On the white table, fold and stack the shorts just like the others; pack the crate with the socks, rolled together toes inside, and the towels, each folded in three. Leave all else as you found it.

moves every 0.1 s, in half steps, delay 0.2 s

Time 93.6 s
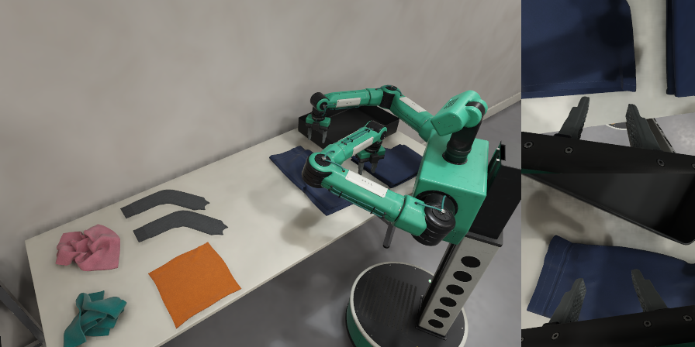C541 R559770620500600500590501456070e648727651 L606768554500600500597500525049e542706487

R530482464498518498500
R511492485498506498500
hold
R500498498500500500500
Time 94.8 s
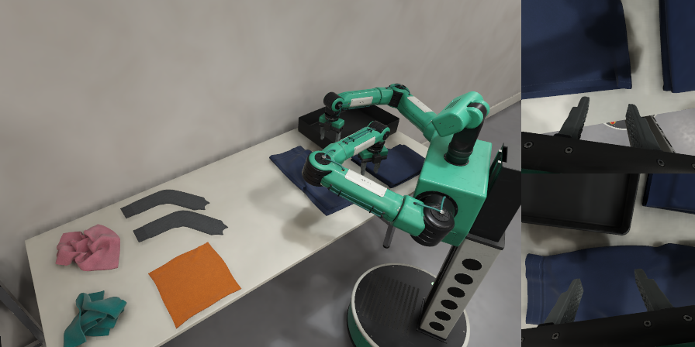C541 R574766613500600500578500438070e660726649 L610769553500600500598500520049e544706489

B466531429
B464533424
B463534421
B463535421
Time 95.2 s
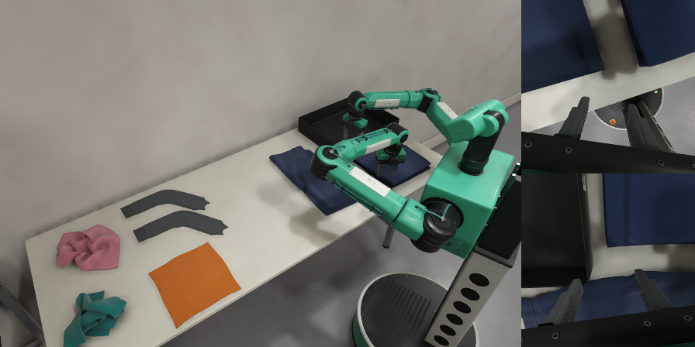C541 R603766614500600500566500425070e693726634 L628768548500600500600500502049e551706497

B464534423
B466531428
B469528434
B473524442
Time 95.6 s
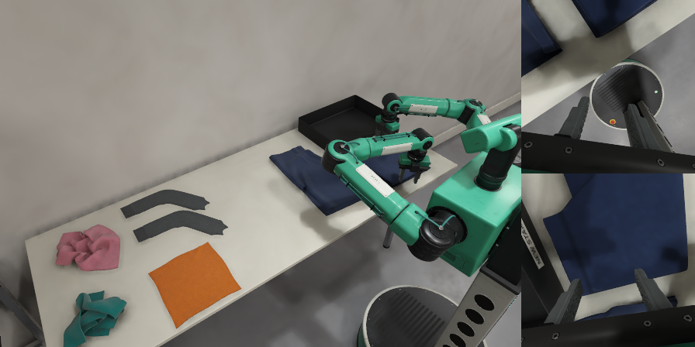C541 R639766606500600500547500412070e731726606 L648768537500600500598500480049e562706504

B478520453
B483514465
B489509478
hold
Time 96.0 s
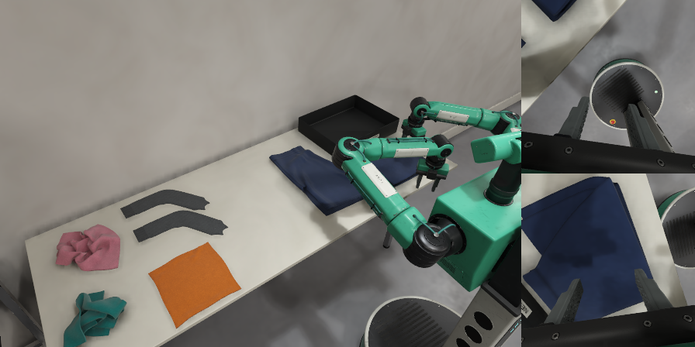C541 R664766596500600500531500405070e755726580 L661768526500600500593500463049e571706509

hold
hold
hold
hold
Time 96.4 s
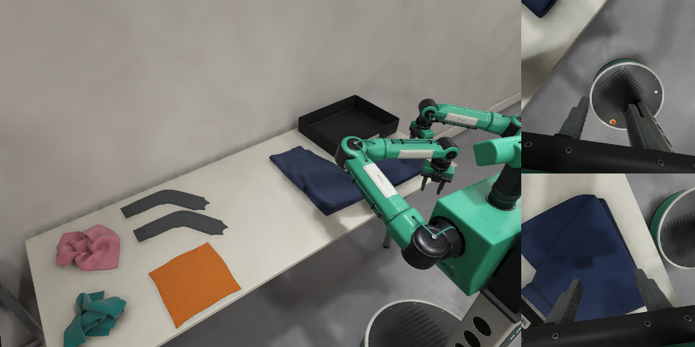C541 R669766593500600500528500404070e759726573 L664768523500600500592500460049e573706510

R478500495500498500500 L470500506500504500500
R456506497 L439504520500508500503
R442510498500496500500 L420508527500510500500
R444508496500496500500 L422508525500512500500
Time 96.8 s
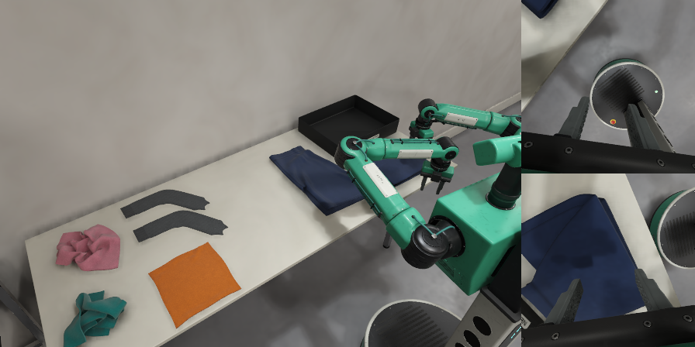C541 R667766593500600500528500404070e755727574 L660768525500600500591500458049e568707507

R450506495502496500500 L426506523500512500500
R452504497502496500500 L428504523502512500500
R450506497500496500500 L426506523502510500500
R448506497500496500500 L426506523500510502503
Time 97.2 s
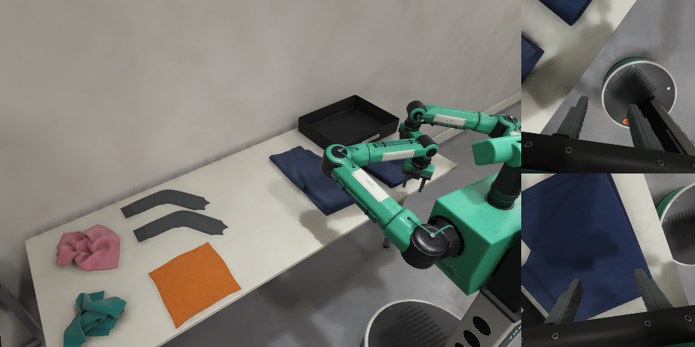C541 R656768593500600500531500405070e748727576 L646770530500600500587499452052e558710502

R446506497500496500500 L426506523500510502500
R448506497502496500500 L426504523500512500500e460508463
R448508497502496502500 L424506523500512500500
R448506497500496502500 L426506525500510500503
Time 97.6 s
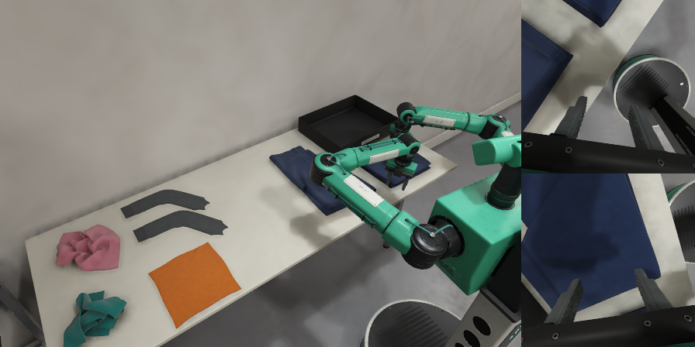C541 R646770593500600500534499406070e737728578 L631772535500600500583500445055e548713494

R450506497500496500500 L428506523500510500500
R450508497500496500500 L426504525502510502500
R450508497500496500500 L426504523502512502500
R450506497500496500500 L426506523500512500500
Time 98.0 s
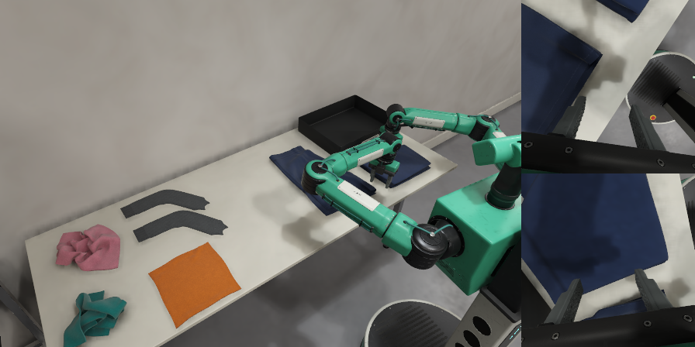C541 R634772593500600500537500407070e724728578 L614773542501600499578499437058e539716485

R450506497502496500500 L428506523500510500500
R448508497502496502500 L428506525500510502504e483508479
R448508497500496502500 L428504525502510502500e485504479
R450506497500496500500 L428504525502510500500e487504481
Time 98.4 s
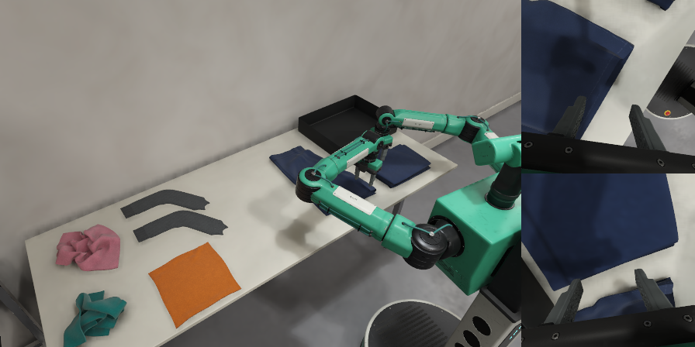C541 R624773592501600500539500408070e716729577 L600775547501600500573499432058e535718480

R450506497502496500500 L428506523500512500500
R450504499502496502500 L428506523500512500500
R450508499500496502500 L428506523500510502500
R452508497500496500500 L428504525500510502503
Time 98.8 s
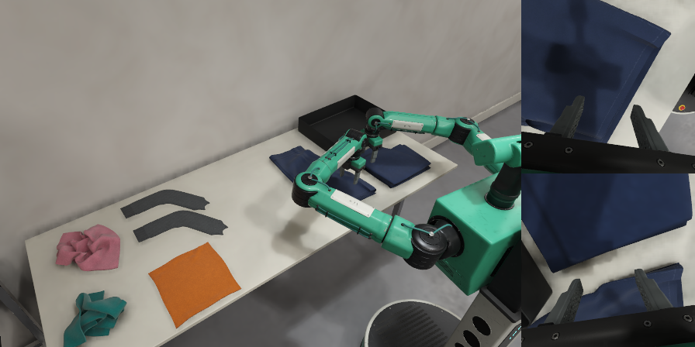C541 R612775592500600500542500409070e703729575 L583776553501600500567499425062e531720475

R452508497 L428504525500512500500
R452506497502496500500 L428506523502512500500
R450506497 L428506523502510502500
R450506499500496502500 L430506524500510502503
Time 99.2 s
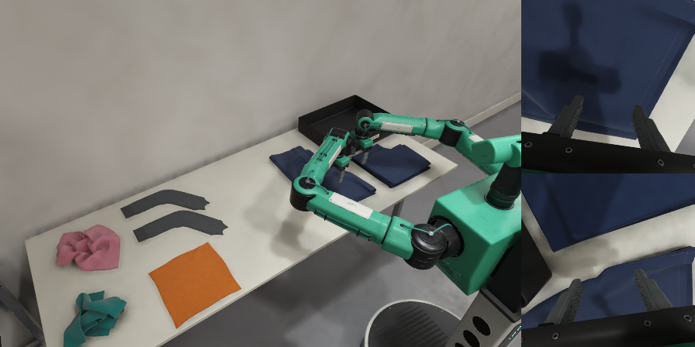C541 R601777592500600500544500410070e691730571 L568778559501600500560499420065e530722473

R450506499500496502500 L430504526500510500500e505500508
R452508499500496500500 L430504526502510500500
R452508497502496500500 L428502525502512502500
R456506497502496500500 L434504522500510502500
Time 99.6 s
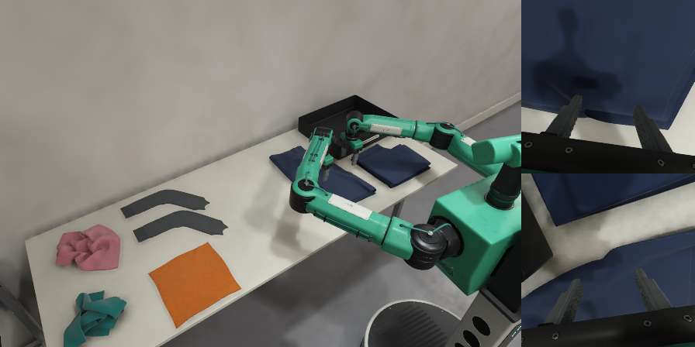C541 R590779592500600500547500412070e679730565 L552780564501600500554499416068e530722474

R472502498 L461502514500506502500
L488498505
L504496500
R506496498500500502500
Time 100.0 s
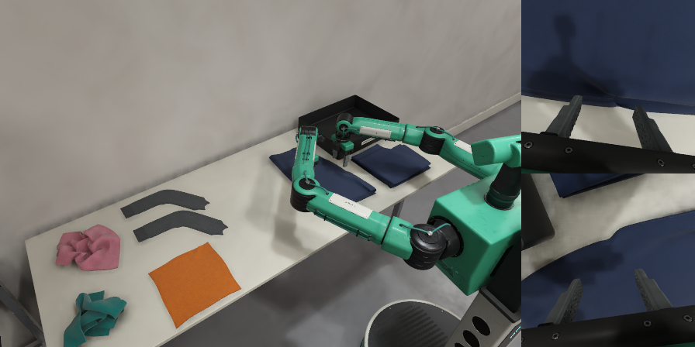C541 R582780592501600500549500413070e671730560 L541781568501600500549499413068e531724475

hold
hold
R504500498 L504498500
hold
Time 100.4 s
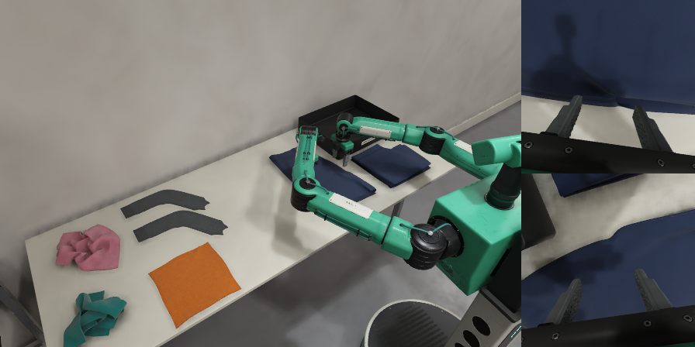C541 R582780592500600500549500413070e671730560 L541780568500600500549500413068e531724475

R506498498
hold
hold
hold
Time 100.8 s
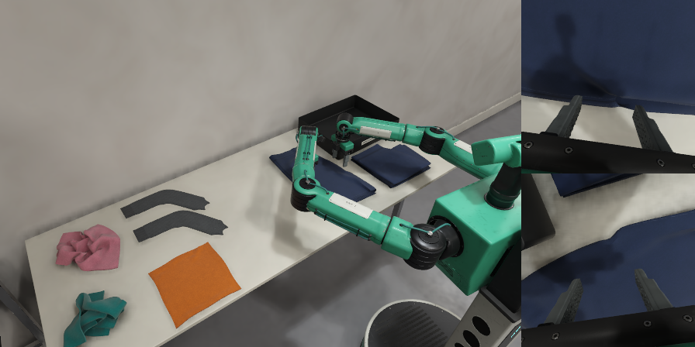C541 R582780592500600500549500413070e671730560 L541780569500600500549500413068e532724476

R504508498 L504510498
R504520498 L504520498500500500503
R504528498 L504528498
R504526498 L502526500
R504526496 L502526498
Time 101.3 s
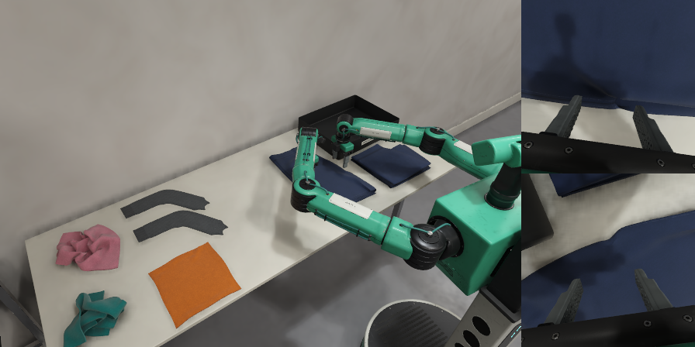C541 R582783592500600500549500413070e671732561 L541783568500600500549500413071e531726476

R504524496 L502526498
R504524498 L502526498
R504524498 L504526498
R504526498 L504526498
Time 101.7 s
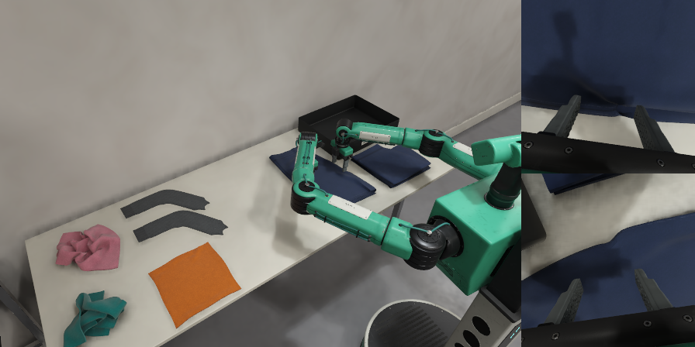C541 R582788591500600500549500413070e672734561 L541789568500600500549500413071e531728476

R504526498500500500503 L502526498e504508504
R504526498 L502526498
R504522498 L502522498
R504512498 L504514498
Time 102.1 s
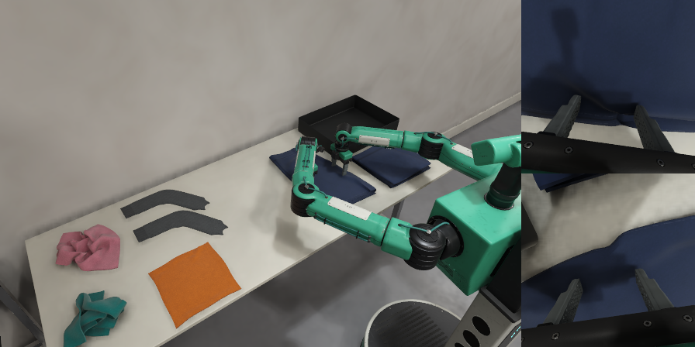C541 R582795591500600500549500413073e671738560 L541796568500600500549500413071e532730476

R504504498500500500497
R504500496500500500496
L502498498
R502498498500500500503
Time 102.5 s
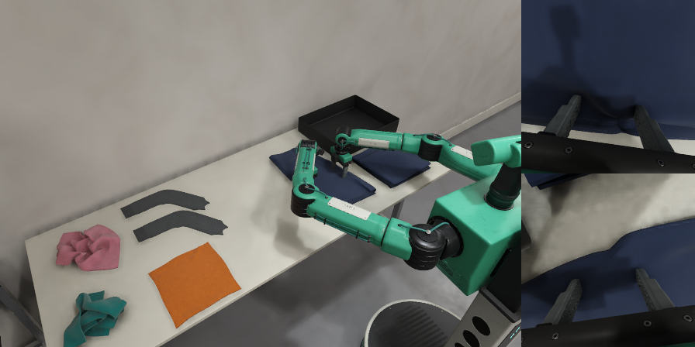C541 R583797592500600500549500413069e672739560 L542798568500600500549500413071e532732476

hold
hold
hold
R504500498
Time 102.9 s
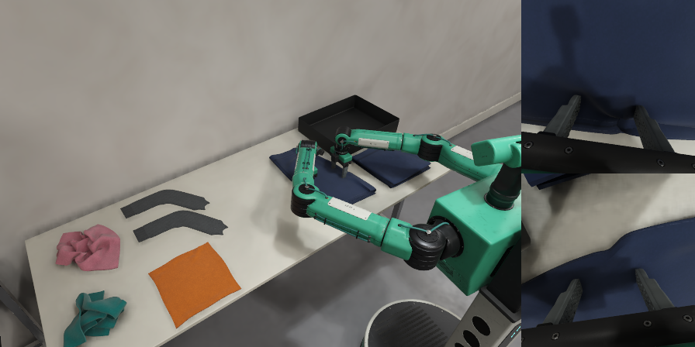C541 R582797591500600500549500413072e671739560 L542799568500600500549500413071e532732476

R504502498 L502500500
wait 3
L502500498
L502502498
L502502498
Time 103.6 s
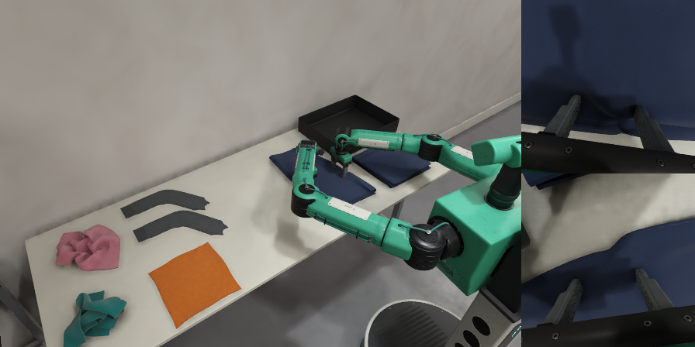C541 R583798591500600500549500413072e671739560 L541799568500600500549500413071e532732476

hold
hold
L502502498
hold
L502502500
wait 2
R502502498500500500493 L502502498500500500494
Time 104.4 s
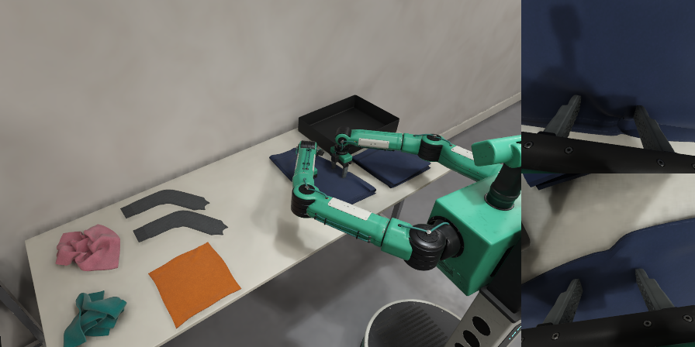C541 R583798591500600500549500413072e671739560 L541799568500600500549500413071e532732476

hold
hold
hold
R504500498500500500496 L502502498500500500495
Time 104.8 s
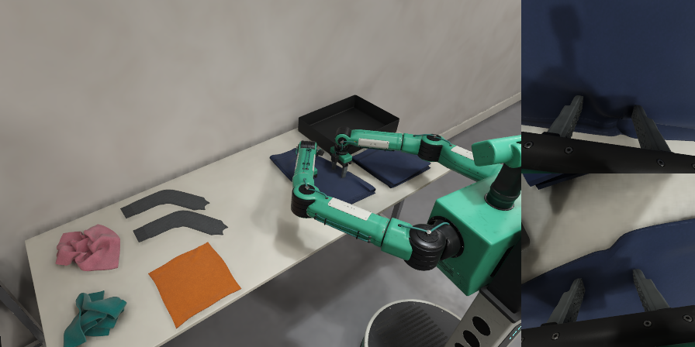C541 R583798591500600500549500413065e671739560 L541799568500600500549500413066e532732476

hold
hold
R502500498500500500495 L502502498500500500495
hold
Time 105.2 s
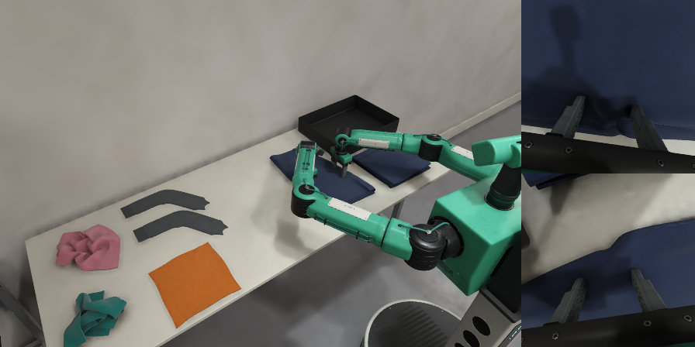C541 R583798591500600500549500413062e671739560 L541799568501600500549500413061e532732476

R502500498500500500495 L502502500500500500495
hold
hold
R504502500500500500495 L504502498500500502495
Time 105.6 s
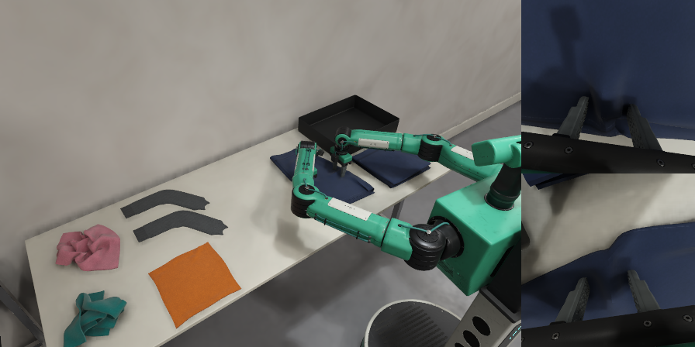C541 R582798591500600500549500413052e671739560 L541799568501600500549500413051e532732476

hold
hold
R504500498
R504500498500500502495 L502502498500500500495
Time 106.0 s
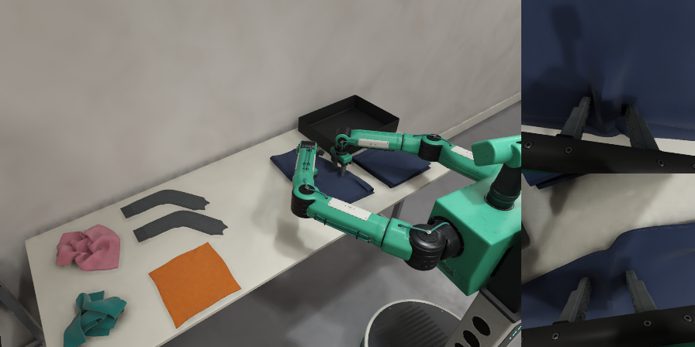C541 R582798591500600500549500413047e671739560 L542799568500600501549500413047e532732476

hold
R502502500500500500500
hold
R504500498500500500494 L502502498498500500494
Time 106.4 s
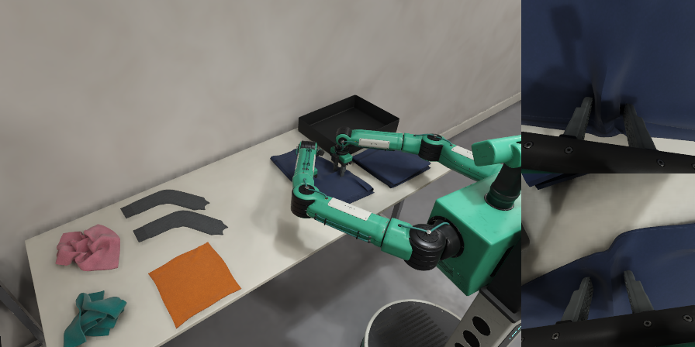C541 R583798591500600500549501413043e672739560 L542799568500600501549500413042e532732476

hold
L502502500500500500500
hold
R502500500500500500496 L502502498500500500496
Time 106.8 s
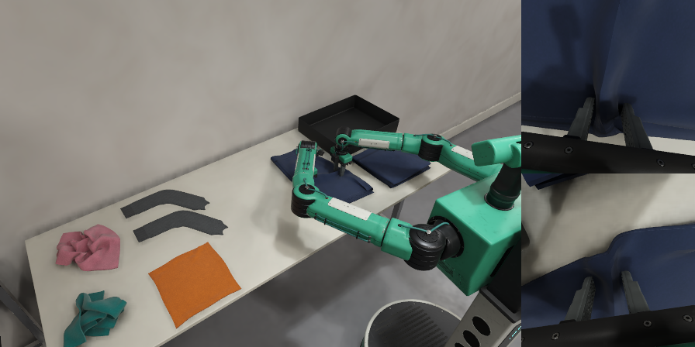C541 R583798591500600500549501413037e672739560 L542799568500600500549500413036e532732476

hold
hold
hold
R504502498500500500495 L502502498500500500494
hold
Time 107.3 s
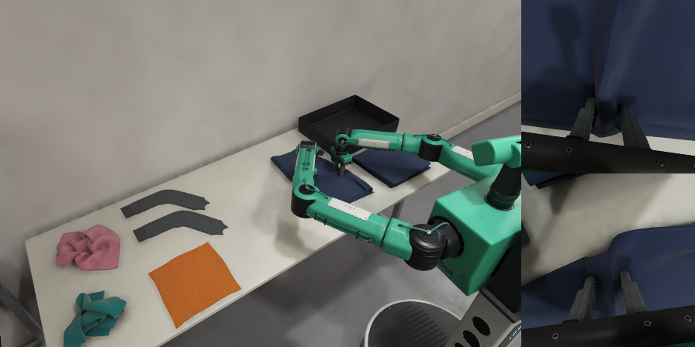C541 R582798591500600500549500413033e671739560 L542799568500600500549500413033e532732476

hold
hold
R504500500500500500494 L502502500500500500495
hold
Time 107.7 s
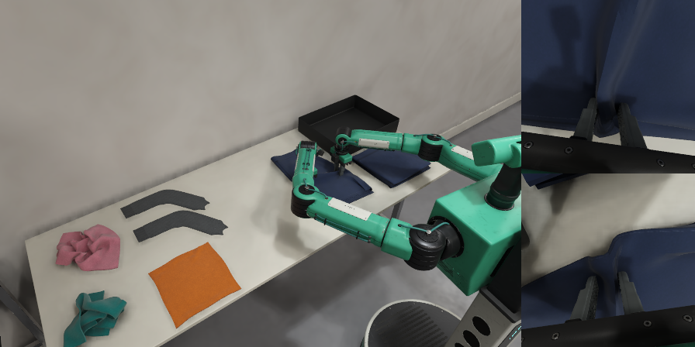C541 R583798591500600500549500413028e672739560 L542799568501600500549500413027e532732476

hold
hold
R502502498500500500496 L502502498500500502495
hold
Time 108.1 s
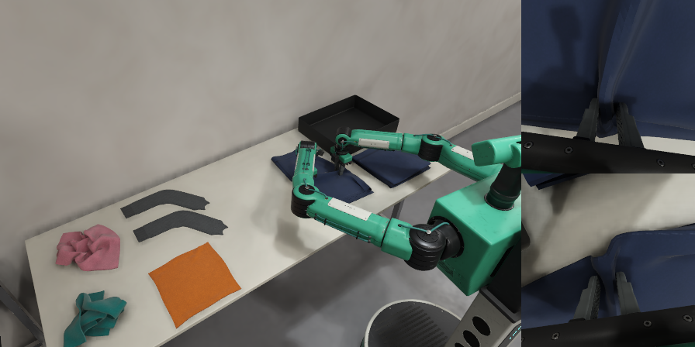C541 R583798591500600500549500413023e672739560 L541799568501600500549500413023e532732476

hold
hold
R504500498500500500493 L504502498500500500494
hold
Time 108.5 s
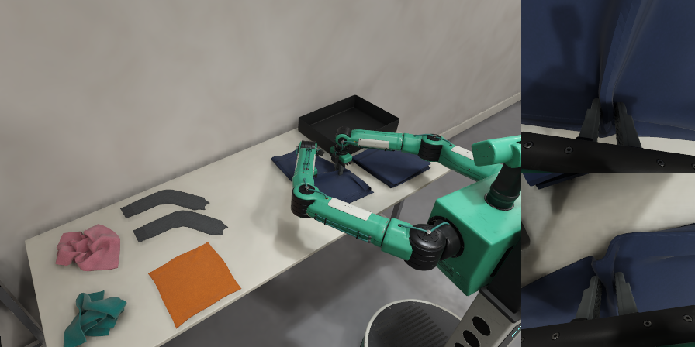C541 R582798591500600501549501413019e671739560 L541799568500600501549500413019e532732476

R504502500
L502504498
R502502500500500500496 L502504498498500500494
hold
hold
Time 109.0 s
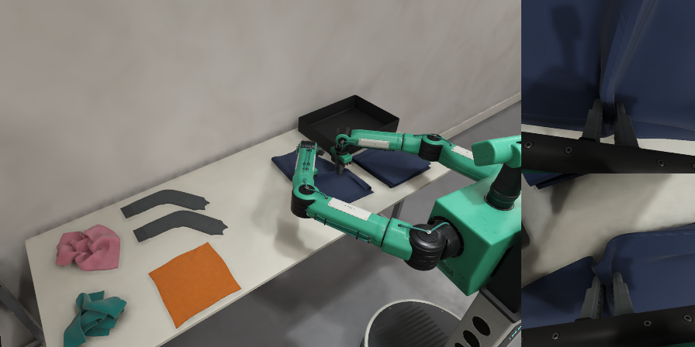C541 R583798591500600500549500413013e672739560 L541799568500600501549501413014e532732476

R504502500
R504502500500500500496
L502504498500500500490
hold
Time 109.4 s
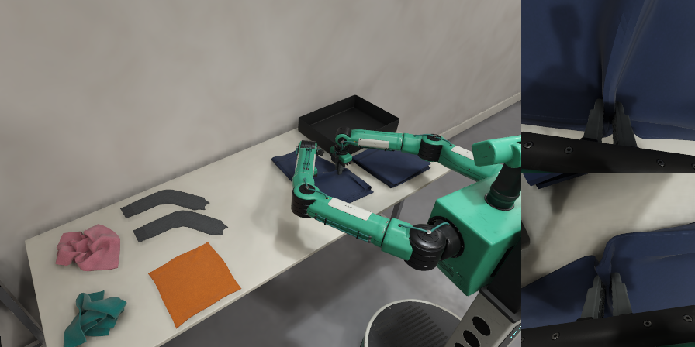C541 R583797591500600500549500413008e671739560 L542799568500600500549500413012e532732476

L502506498500500500496
L502506498500500500495
L502506498500500500495
hold
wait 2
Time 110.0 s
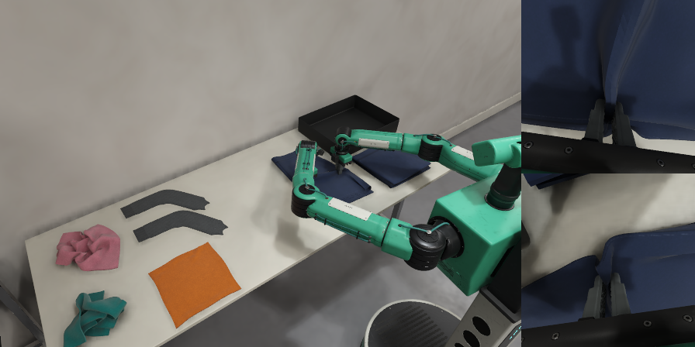C541 R583797591500600500549500413008e671739560 L542799568500600500549500413010e532732476

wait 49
R504498500 L502502498
R504492500 L502496498
R502488500 L502490498
R502482498 L502486498
R504478498502500502500 L502480498502500502500
R504474500504500504500 L502474498504500504500
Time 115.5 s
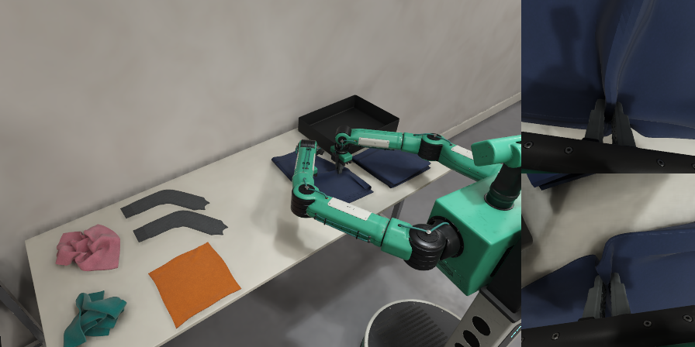C541 R582796591500600500549500413008e671738560 L541797568500600500549500413010e532732476

R504472500506500504500 L502470498506500504500
R502470500506500504500 L502468498506500504500
R502468498506500504500 L502466498504500502500
R502464500 L502464500504500502500
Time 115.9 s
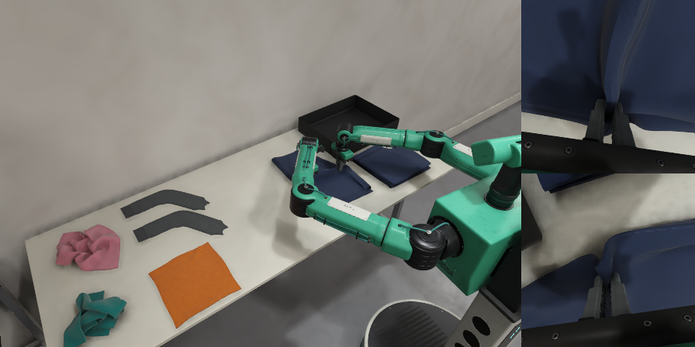C541 R583791591498600503549504413008e674736562 L541793568498600503549504413009e531730475

R504460500506500502500 L502460500506500504500e500478500
R504458498506500504500 L504456498506500504500
R504456498506500504500 L504452496506500504500
R502454498506500504500 L504452498506500504500
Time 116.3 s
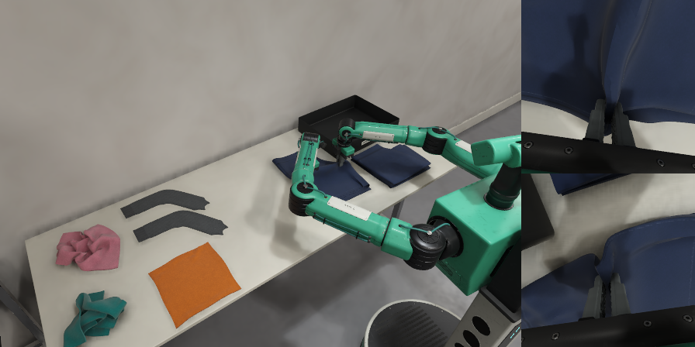C541 R582783592495600508549509413008e677731564 L541784568495600508549509413009e529725472

R502450498506500504500 L502448498506500504500
R504452498 L502448498
R504466500502500502500 L504466498502500502500
L504486498
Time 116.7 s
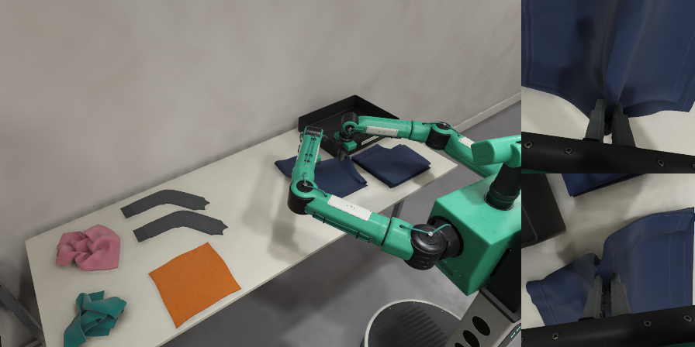C541 R582775591492599511549513414008e678727565 L541776568493599511549513414009e529722471

hold
hold
hold
R504498498502500500500
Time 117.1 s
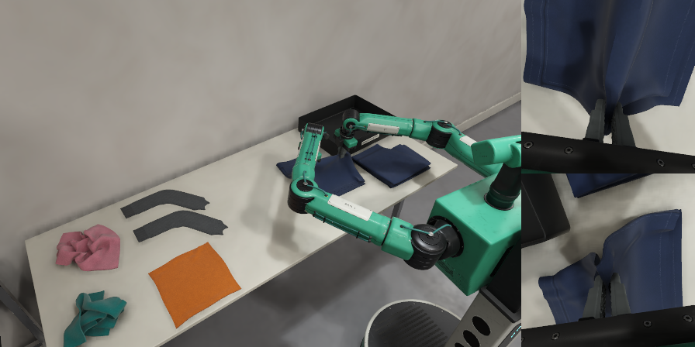C541 R582772592492599511549514414008e679725565 L541773568492599511549514414009e529720470

R504498498
hold
hold
R504472498504500502500 L504472498504500502500
R504448498508500504500 L504448498508500504500
